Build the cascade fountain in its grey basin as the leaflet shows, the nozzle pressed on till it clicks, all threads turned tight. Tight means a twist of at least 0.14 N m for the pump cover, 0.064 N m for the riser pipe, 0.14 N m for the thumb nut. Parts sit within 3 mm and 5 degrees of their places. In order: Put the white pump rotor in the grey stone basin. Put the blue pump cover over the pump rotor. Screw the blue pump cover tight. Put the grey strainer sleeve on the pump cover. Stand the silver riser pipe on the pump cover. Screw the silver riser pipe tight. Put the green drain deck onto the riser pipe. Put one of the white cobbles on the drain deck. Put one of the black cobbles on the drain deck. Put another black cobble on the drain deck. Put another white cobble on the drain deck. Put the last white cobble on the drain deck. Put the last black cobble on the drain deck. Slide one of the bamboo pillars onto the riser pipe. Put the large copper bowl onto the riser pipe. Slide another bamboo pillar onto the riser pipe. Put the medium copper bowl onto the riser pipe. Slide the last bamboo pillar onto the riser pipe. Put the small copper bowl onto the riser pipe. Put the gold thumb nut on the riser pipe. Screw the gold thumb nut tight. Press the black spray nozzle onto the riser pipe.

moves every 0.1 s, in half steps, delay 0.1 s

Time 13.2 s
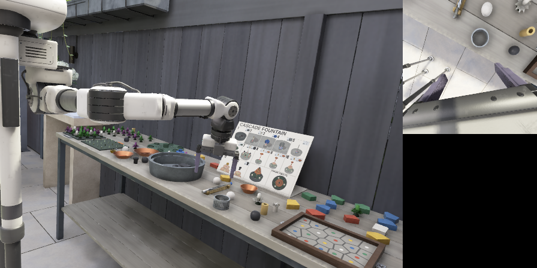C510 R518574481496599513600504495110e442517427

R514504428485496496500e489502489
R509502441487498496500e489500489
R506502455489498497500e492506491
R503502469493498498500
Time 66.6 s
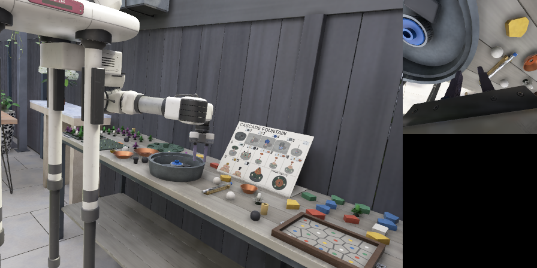C510 R507586566501597478600500505035e494521488

R526500478494434497500
R524500476494434497500e486488472
R526500478496434496500
R526500478496434496500
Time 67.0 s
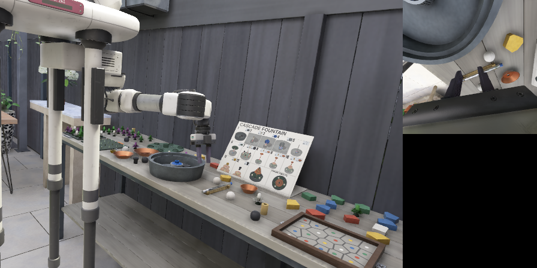C510 R513586560515596477583500556035e492517484

R526498478496432496500
R524500476497432494500
R524502476499434493500
R526502478499434493500
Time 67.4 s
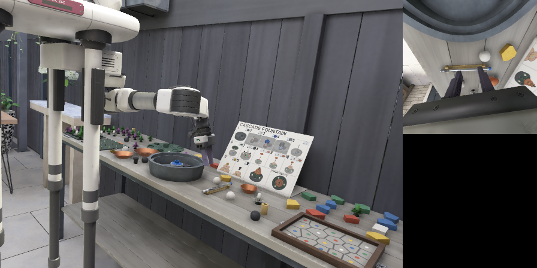C510 R518586555527595485546500589035e487514476

R524504479499434493500
R524506479499434493500e458502446
R524508479500434494500
R523508480500432494500
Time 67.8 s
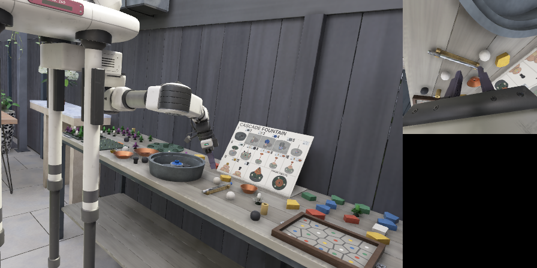C510 R523587551536593500501500600035e479513465

R521512482501432493500
R520518480501434493500
R519524482503440494500
R517528486504446496500
